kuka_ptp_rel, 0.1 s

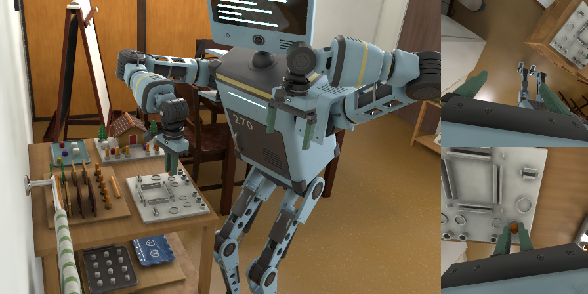R joints 124 27 -103 117 93 -79 90, 406 -77 46, 0 -1 -100, -2 -100 1, 17. L joints 23 126 34 126 -44 89 -132, 316 295 289, 0 0 -100, 0 -100 0, 110. Torso joints 418. Base. Camera 1170 905 740, -64 -64 -43, -73 68 8

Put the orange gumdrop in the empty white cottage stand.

R: PTP_REL {A1 -0.39, A2 -0.05, A3 0.04, A4 -0.29, A5 0.01, A6 0.33, A7 -0.23}
R: GRIP(16.3)
